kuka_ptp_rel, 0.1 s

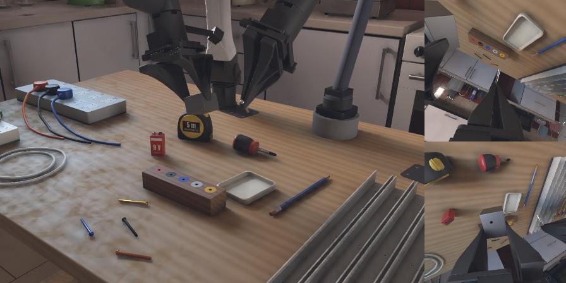R joints 28 11 92 61 71 12, 335 -82 135, 8 42 -91, -34 87 37, 40. L joints 54 -1 106 44 128 65, 340 41 158, 74 3 -67, -26 93 -25, 3. Camera 834 503 377, -62 -68 -39, -74 67 0

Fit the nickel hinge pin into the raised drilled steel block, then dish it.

R: GRIP(29.6)
L: PTP_REL {A1 2.33, A2 -1.26, A3 1.86, A4 -2.55, A5 1.74, A6 -2.89}
L: GRIP(0.0)
